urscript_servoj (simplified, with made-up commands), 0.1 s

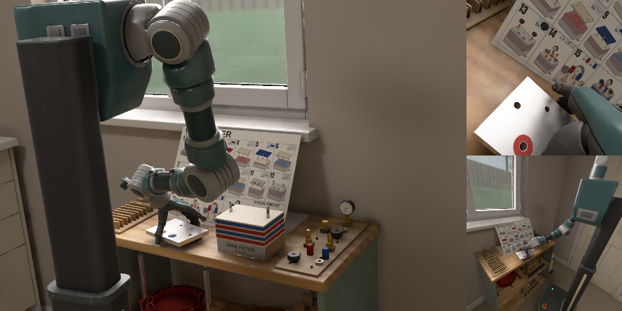R joints 19 1 -66 71 -21 -73 87, 444 98 21, 2 -1 -100, 96 -27 2, 96, tips 29 -10 122, 25 132 109, 3 107 126, -13 106 122, -35 118 92. Torso joints 877. Base. Camera -971 -699 701, 89 38 -27, 37 -93 -7
servoj([0.3344, 0.0220, -1.1579, 1.2350, -0.3627, -1.2687, 1.5215])
rq_move(0)
set_thumb([0.029, -0.010, 0.122])
set_index([0.025, 0.132, 0.109])
set_middle([0.003, 0.107, 0.126])
set_ring([-0.013, 0.106, 0.122])
set_little([-0.035, 0.118, 0.092])
set_torso([0.877])
set_base([0.000, 0.000, 0.0000])

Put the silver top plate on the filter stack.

servoj([0.3344, 0.0215, -1.1547, 1.2342, -0.3542, -1.2662, 1.5185])
set_thumb([0.026, 0.001, 0.126])
set_index([0.025, 0.133, 0.108])
set_middle([0.005, 0.093, 0.128])
set_ring([-0.011, 0.092, 0.124])
set_little([-0.035, 0.119, 0.091])
